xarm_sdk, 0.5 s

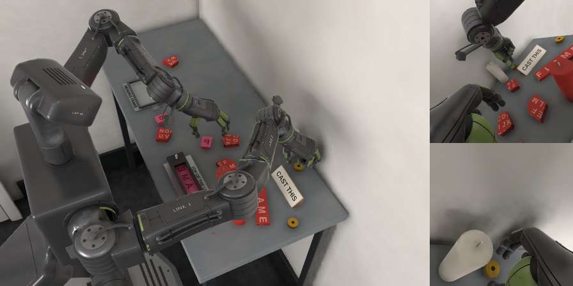R 664 -66 40, 0 0 -100, 86 -51 0, 44, tips 15 17 124, 23 76 125, 6 76 125, -10 40 66, -21 39 60. L 440 99 107, 15 -5 -99, -91 38 -15, 66, tips 15 -6 125, 24 -88 126, 7 -87 125, -10 -41 66, -21 -40 59. Base. Camera 78 -719 1116, 27 59 -76, 91 -42 0
right.set_servo_cartesian([663.7, -66.3, 39.9, 179.8, 0.2, 59.0])
right.set_gripper_position(386)
right.move_thumb(14.8, 17.4, 124.2)
right.move_index(23.4, 76.0, 124.9)
right.move_middle(6.1, 76.1, 125.5)
right.move_ring(-9.9, 40.5, 66.4)
right.move_little(-21.3, 39.4, 59.7)
left.set_servo_cartesian([440.5, 99.4, 107.2, -171.2, 0.7, -112.4])
left.set_gripper_position(587)
left.move_thumb(14.9, -6.2, 124.6)
left.move_index(24.1, -87.5, 125.7)
left.move_middle(6.8, -87.4, 125.4)
left.move_ring(-9.9, -40.5, 66.0)
left.move_little(-21.1, -39.5, 59.5)
base.move(0.0, 0.0, 0.0)

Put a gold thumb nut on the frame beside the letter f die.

right.set_servo_cartesian([664.6, -65.6, 19.0, 179.7, 0.1, 59.0])
right.set_gripper_position(390)
right.move_thumb(14.6, 17.1, 124.4)
right.move_index(23.4, 76.2, 124.9)
right.move_middle(6.1, 76.4, 125.2)
right.move_ring(-9.9, 40.5, 66.6)
right.move_little(-21.0, 39.4, 59.7)
left.set_servo_cartesian([440.6, 99.5, 107.1, -171.3, 0.7, -112.4])
left.set_gripper_position(583)
left.move_thumb(14.6, -5.7, 124.7)
left.move_index(24.1, -87.7, 125.6)
left.move_middle(6.8, -87.7, 125.3)
left.move_ring(-9.9, -40.6, 65.3)
left.move_little(-20.8, -39.5, 59.5)
base.move(-0.1, 0.0, 0.0)
